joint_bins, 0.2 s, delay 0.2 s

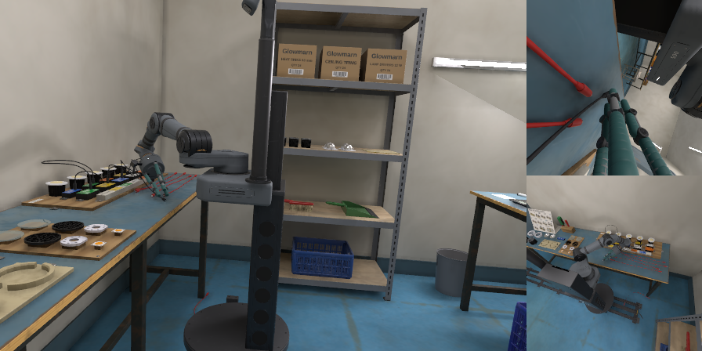R joints -40 88 71 61 -49 139 -20, 346 -54 795, -53 69 -50, -84 -33 43, 24. Torso joints 634. Base. Camera -142 1400 1124, 5 -99 -16, -100 -6 6

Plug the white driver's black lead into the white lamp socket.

129 127 130 126 129 127 129 49 128 128 128 128
